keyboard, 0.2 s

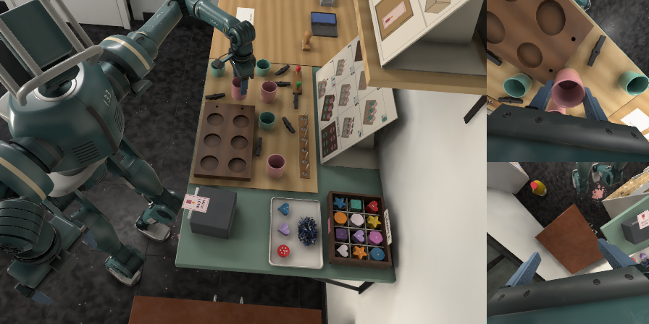R -299 714 209, 0 100 0, 48 0 88, 110. L 26 927 902, 0 100 0, -36 0 93, 55. Base. Camera 1031, 3 84 54, 100 -4 0

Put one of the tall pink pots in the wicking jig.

L> d2 r7 s42 q1 l1 x6
